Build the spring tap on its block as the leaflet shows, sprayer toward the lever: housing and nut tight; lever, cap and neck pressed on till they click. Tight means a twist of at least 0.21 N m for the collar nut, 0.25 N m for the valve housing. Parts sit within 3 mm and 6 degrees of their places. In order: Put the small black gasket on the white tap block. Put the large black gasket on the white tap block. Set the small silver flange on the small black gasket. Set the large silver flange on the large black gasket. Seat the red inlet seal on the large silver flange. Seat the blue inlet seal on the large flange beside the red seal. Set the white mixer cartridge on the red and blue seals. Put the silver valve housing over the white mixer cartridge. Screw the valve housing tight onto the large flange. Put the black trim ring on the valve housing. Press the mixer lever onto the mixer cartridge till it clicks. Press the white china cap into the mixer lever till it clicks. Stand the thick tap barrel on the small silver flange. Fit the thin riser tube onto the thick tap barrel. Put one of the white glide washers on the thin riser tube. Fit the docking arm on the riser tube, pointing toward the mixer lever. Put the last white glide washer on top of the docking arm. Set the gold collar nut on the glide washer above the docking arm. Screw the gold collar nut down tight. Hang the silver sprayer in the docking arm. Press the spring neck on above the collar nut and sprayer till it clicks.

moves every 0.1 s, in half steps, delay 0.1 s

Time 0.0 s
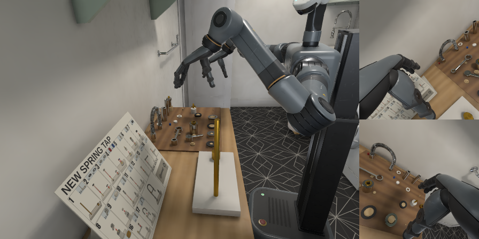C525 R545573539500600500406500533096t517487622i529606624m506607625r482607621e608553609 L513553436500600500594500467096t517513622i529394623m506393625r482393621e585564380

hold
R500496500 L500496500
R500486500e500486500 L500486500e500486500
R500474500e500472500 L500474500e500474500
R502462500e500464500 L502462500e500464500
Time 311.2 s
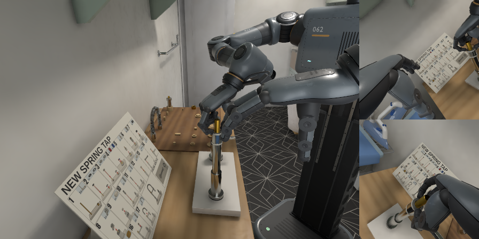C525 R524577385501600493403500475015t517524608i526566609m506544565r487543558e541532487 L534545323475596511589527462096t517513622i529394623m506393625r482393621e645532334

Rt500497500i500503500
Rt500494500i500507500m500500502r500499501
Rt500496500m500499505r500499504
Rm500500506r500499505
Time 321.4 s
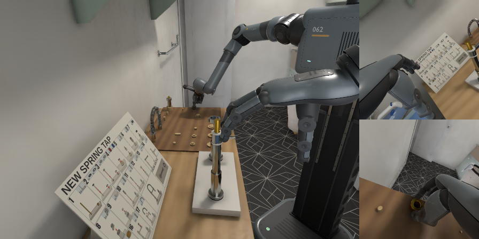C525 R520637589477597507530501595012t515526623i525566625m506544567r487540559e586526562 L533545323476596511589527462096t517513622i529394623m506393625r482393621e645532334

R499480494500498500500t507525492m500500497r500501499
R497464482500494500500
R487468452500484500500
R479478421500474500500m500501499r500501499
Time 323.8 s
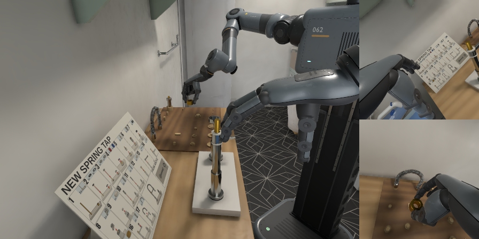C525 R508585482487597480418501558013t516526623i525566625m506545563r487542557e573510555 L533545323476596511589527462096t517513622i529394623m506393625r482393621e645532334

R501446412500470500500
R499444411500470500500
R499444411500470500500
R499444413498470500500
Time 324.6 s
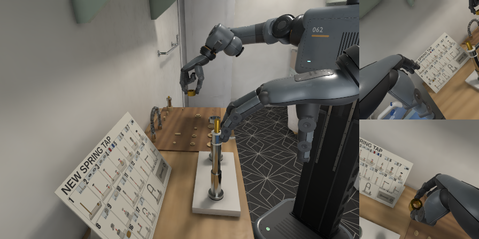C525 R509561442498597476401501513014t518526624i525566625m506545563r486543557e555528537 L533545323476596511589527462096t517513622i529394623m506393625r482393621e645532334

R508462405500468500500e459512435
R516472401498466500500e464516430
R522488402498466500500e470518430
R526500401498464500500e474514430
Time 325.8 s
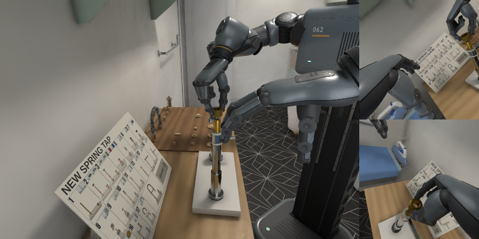C525 R523560385513597482415502447014t518526624i525566625m506545563r486543557e542536496 L533545322476596511589527462096t517513622i529394623m506393625r482393621e645532334

hold
hold
R500506502498500500500t504526492
R501514504
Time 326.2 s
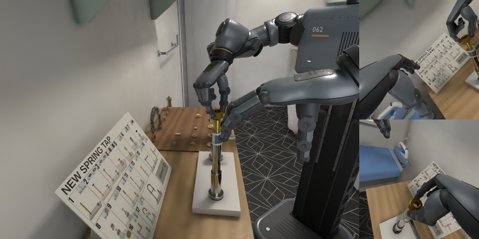C525 R523560385513597481415501447014t518526624i525566625m506545563r486543557e543537497 L533545323476596511589527462096t517513622i529394623m506393625r482393621e645532334

R499518504
R498520502
R500530502
R500538502
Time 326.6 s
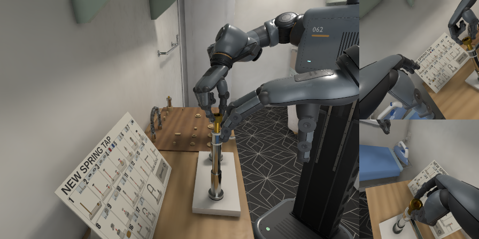C525 R523565385513597481415501447013t516526624i525566625m506545563r486543557e543539498 L533545323476596511589527462096t517513622i529394623m506393625r482393621e645532334

R500532500
R500522500
R500510502
hold
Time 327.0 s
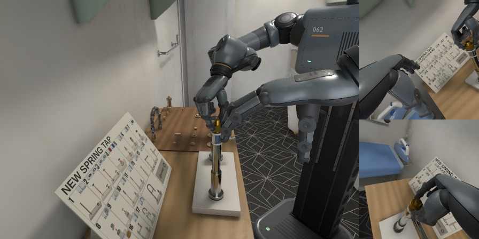C525 R523571385513597481415501447013t517526624i525566625m506545563r486543557e544541499 L533545323476596511589527462096t517513622i529394623m506393625r482393621e645532334

R500502500
hold
R500502502500504502500
R500502502500518502500
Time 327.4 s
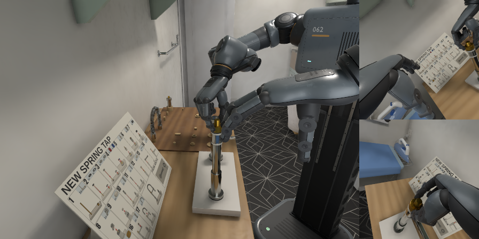C525 R524571385512597480415500448013t517526624i525566625m506545563r486543557e544542499 L533545323475596511589527462096t517513622i529394623m506393625r482393621e645532334

R502502502500536500500e501504482
R505502503500560500500
R507502503500578500500
R506502501500584500500
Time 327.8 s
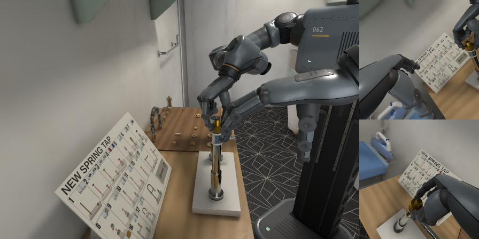C525 R524571386503597477401500487013t517526624i525566625m506545563r486543557e545544490 L533545323476596511589527462096t517513622i529394623m506393625r482393621e645532334

R506502501500582500500e515512418
R506502501500566500500
R504502499502548500500t504519495i498480493
R502502500502526500500t501507499i499493498
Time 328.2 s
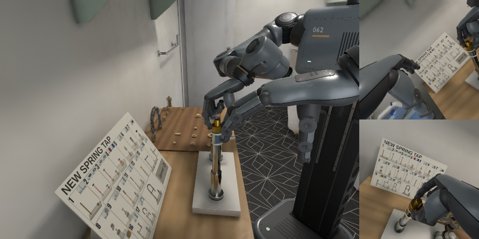C525 R525571385491597478407500537013t516526624i525566625m506545563r486543557e549547476 L533545323476596511589527462096t517513622i529394623m506393625r482393621e645532334

Rt500499500i500501500
Rt500499500i500501500
Rt500498500i500502500
Rt500498500i500502500
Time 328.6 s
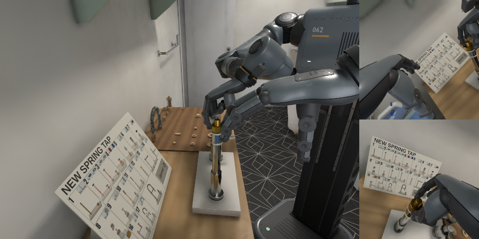C525 R525571386490597478408500540017t516524624i525569625m506545563r486543557e549547475 L533545323475596511589527462096t517513622i529394623m506393625r482393621e645532334

Rt501494500i501505500m500500502r500499501
Rt501493500i501507500m500500506r500499505
Rt501495500i501505500m500498507
Rm500499508r500499505
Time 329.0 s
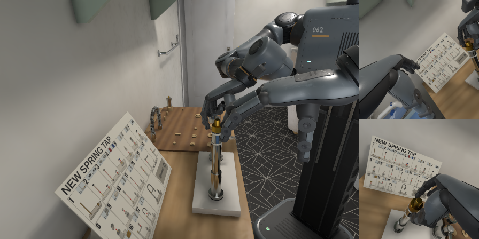C525 R525571386490597478408500540026t517518624i526575625m506544568r487542560e549547475 L533545323475596511589527462096t517513622i529394623m506393625r482393621e645532334

Rr500499505
Rm500501504r500499505
R500498500500498500500
R500498502500480500500m500500502
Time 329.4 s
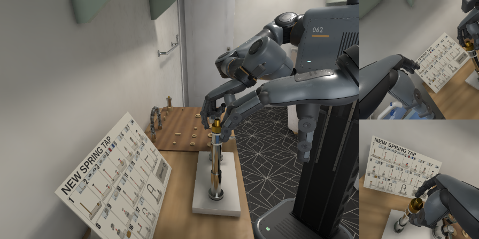C525 R525571386491597478408500540026t517517624i526575625m506544574r487540566e549547475 L533545323476596511589527462096t517513622i529394623m506393625r482393621e645532334

R498500502500458500500
R494500503500434500500e481488571
R492500502500414500500
R492500502500406500500e484478587
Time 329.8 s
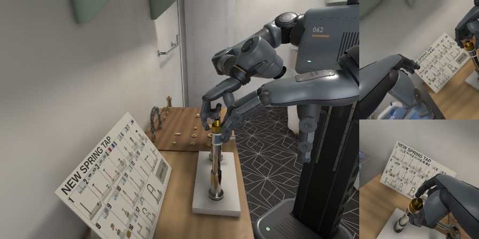C525 R524571386502597478400500493026t517517624i526575625m506544575r487541567e546544488 L533545323475596511589527462096t517513622i529394623m506393625r482393621e645532334

R494500499500404500500e488474576
R495498497500404498500
R495498495498406498500
R495498493498404498500
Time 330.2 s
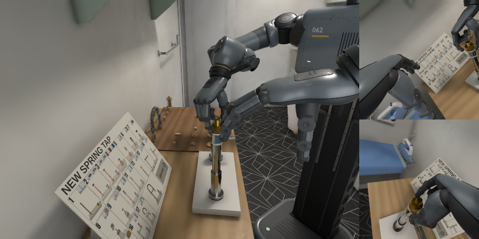C525 R523572385517598486430501428026t517517624i526575625m506544575r487541567e543539501 L533545323475596511589527462096t517513622i529394623m506393625r482393621e645532334

R493498493500406498500
R495498493500406498500
R498498490498404498500
R502496489500404498500
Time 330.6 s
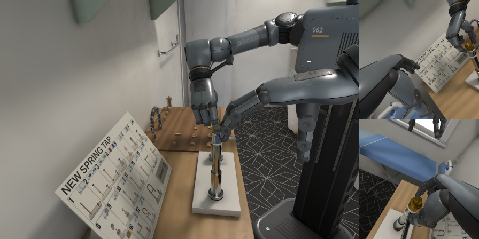C525 R522572385523597501496502400026t517517624i526575625m506544575r487541567e542534492 L533545323475596511589527462096t517513622i529394623m506393625r482393621e645532334

R504496491500408498500
R505498493500424500500
R505498495500446500500t500503500i500497500
R504498499500472500500t500505500i500494500
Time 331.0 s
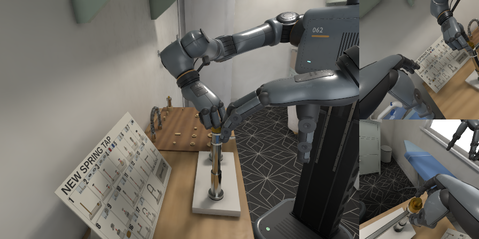C525 R523571383520597514551502414026t517518624i526575625m506544575r487541567e544530473 L533545323476596511589527462096t517513622i529394623m506393625r482393621e645532334

Rt500505500
Rt500505500i500494500
R498500502500500500500t500504500i500494500
Rt500504500i500494500
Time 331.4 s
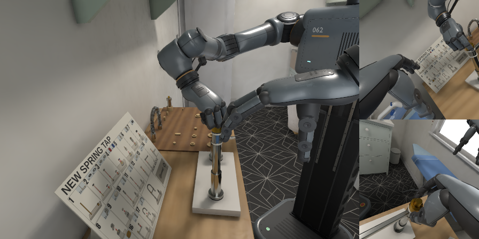C525 R523571384519597514554501416017t517523624i525569625m506544575r487541567e544529471 L533545323475596511589527462096t517513622i529394623m506393625r482393621e645532334

Rt500505500i500499500
Rt500504499i499493498
Rt501515496i499484495m500500497r500500498
Rt501519495i498479493r500500497
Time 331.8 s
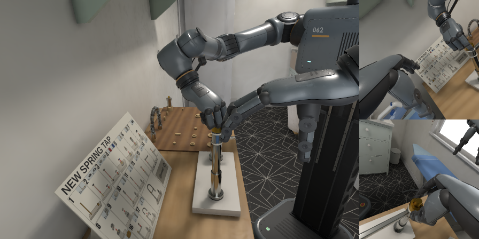C525 R523571384519597514554502416014t517525624i525567625m506544574r487541566e544529471 L533545323475596511589527462096t517513622i529394623m506393625r482393621e645532334

R500500500500504500500t502515496i499482494m500500497
R498500500500520500500t502510497i499487496m500500497r500500497
R496500503500540500500m500500497r500500497
R495500505500564502500t503513497i499487496m500500497
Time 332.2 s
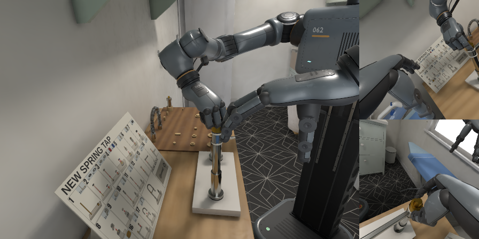C525 R523571384521597512541502409014t516525623i525566625m506544570r487541562e543531477 L534545323475596511589527462096t517513622i529394623m506393625r482393621e645532334

R496500509500582500500t503516496i499484495m500500497r500500497e491514602
R496500509498592500500t503519495i499482494m500500497e495504599
R498500509498592500500t503521494i498479492m500500497r500501497e501504581
R502500508498592500500t503523493i498477491m500500497
